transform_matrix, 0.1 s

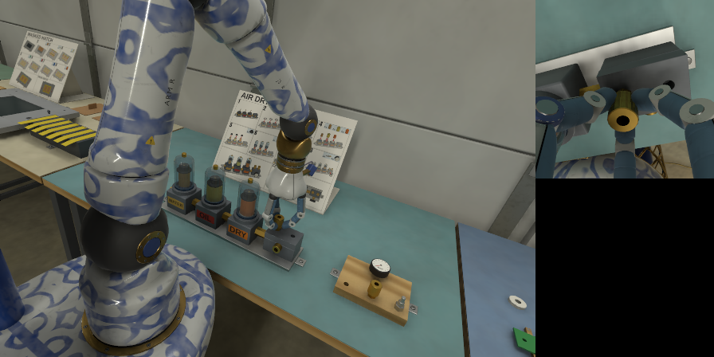R 381 -103 85, 2 1 -100, -71 -71 -2, 15, tips 0 -16 146, 12 7 145, -13 8 145. Base. Camera -152 -301 510, 80 36 -48, 47 -87 13
matrix: 0.708 -0.706 0.017 0.381 -0.706 -0.708 0.015 -0.103 0.001 -0.022 -1.000 0.085; gripper: 0.015; thumb: 0.000 -0.016 0.146; index: 0.012 0.007 0.145; middle: -0.013 0.008 0.145
base: 0.000 0.000 0.000

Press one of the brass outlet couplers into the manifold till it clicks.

matrix: 0.708 -0.706 0.017 0.381 -0.706 -0.708 0.015 -0.103 0.002 -0.022 -1.000 0.077; gripper: 0.020; thumb: 0.000 0.012 0.128; index: -0.017 -0.013 0.120; middle: 0.016 -0.012 0.121
